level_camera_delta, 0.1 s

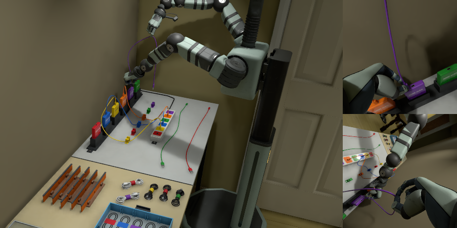R -63 527 1899, -33 94 8, -25 0 -97, 0, tips 16 34 91, 18 44 92, 5 38 53, -9 36 47. L -154 801 1858, 5 90 43, 99 -1 -10, 0, tips 13 -30 105, 14 -44 105, 5 -38 54, -8 -35 48. Base. Camera 945, 4 46 89, 100 -10 0

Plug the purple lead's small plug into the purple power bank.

R495507507500500500501t499506497i499494496m500500500r500500500 L489502501500497500501t501493498i501507497m500500500r500500500 B500500500
